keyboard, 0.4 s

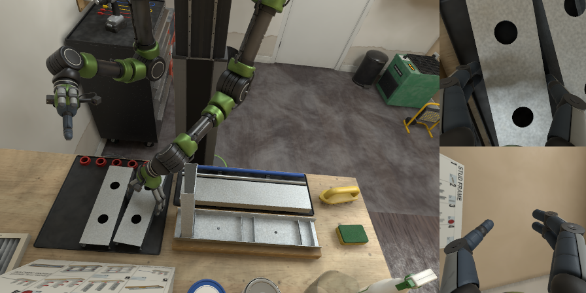R -314 469 447, 43 -27 -86, 16 -92 36, 65, tips 0 -42 146, 12 41 147, -12 41 147. L -183 872 447, -18 91 -38, -91 0 42, 108, tips 0 63 146, 12 -62 147, -12 -62 147. Base. Camera 1801, 8 76 64, 99 -10 0

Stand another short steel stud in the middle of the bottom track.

L> x22 thumb 0 -6 0 index 0 13 0 middle 0 13 0
